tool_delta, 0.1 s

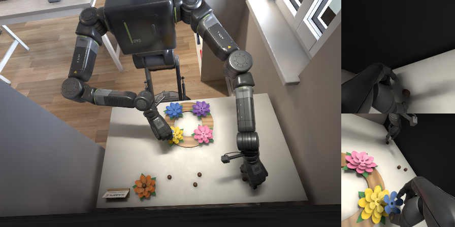R -111 776 317, 0 100 0, 58 0 -82, 22, tips 15 20 124, 14 70 125, 7 44 70, -10 40 63, -21 39 57. L 238 824 114, 0 100 1, -39 -1 92, 33, tips 15 -14 124, 15 -79 126, 7 -44 74, -10 -40 66, -21 -39 59. Base. Camera 868, -10 87 49, 99 12 0

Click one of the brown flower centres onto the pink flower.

R543455500501499508485t500504499i500496499m500500500r500500500l500500500 L500500500t500500500i500500500m500500500r500499499l500500499 B500500500
